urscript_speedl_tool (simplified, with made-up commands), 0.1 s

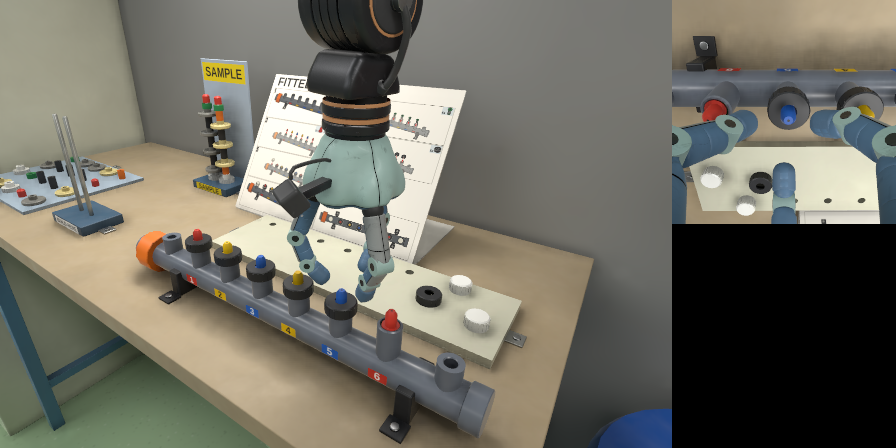R 17 231 364, 0 100 1, -42 -1 91, 43, tips 0 -30 146, 26 15 146, -26 15 147. Base. Camera 353, 0 43 90, 100 -1 0

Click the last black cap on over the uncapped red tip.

speedl(in_tool([-0.185, 0.056, 0.050, 0.04, 0.01, -0.13]), a=5)
rq_move(174)
set_thumb([0.000, -0.013, -0.001])
set_index([0.012, 0.012, 0.001])
set_middle([0.000, 0.000, 0.000])
set_base([0.000, 0.000, 0.00])
